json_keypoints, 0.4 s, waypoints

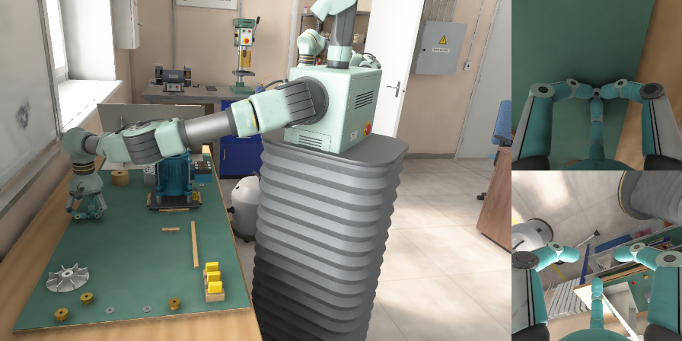R 328 -407 316, 0 0 -100, 13 99 0, 53, tips 0 -34 135, 30 17 136, -30 18 136. L 573 466 14, 0 0 -100, 24 97 0, 12, tips 0 14 132, 12 -7 132, -12 -7 132. Base. Camera -376 1006 576, 51 -78 -36, -82 -56 6
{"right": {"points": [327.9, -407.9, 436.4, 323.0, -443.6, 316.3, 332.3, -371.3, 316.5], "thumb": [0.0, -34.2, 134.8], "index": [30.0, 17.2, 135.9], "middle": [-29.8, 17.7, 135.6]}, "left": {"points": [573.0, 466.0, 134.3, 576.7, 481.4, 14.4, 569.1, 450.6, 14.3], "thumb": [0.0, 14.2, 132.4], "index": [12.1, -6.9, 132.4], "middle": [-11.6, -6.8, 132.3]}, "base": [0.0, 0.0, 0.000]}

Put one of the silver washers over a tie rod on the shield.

{"right": {"points": [327.5, -407.5, 436.6, 322.7, -443.7, 316.5, 332.0, -370.9, 316.7], "thumb": [0.0, -34.6, 134.8], "index": [30.1, 17.2, 136.0], "middle": [-29.8, 17.9, 135.5]}, "left": {"points": [526.7, 382.4, 244.0, 528.7, 391.9, 123.9, 524.7, 372.3, 124.0], "thumb": [0.0, 11.3, 130.8], "index": [7.9, -4.2, 129.8], "middle": [-7.2, -4.0, 129.7]}}
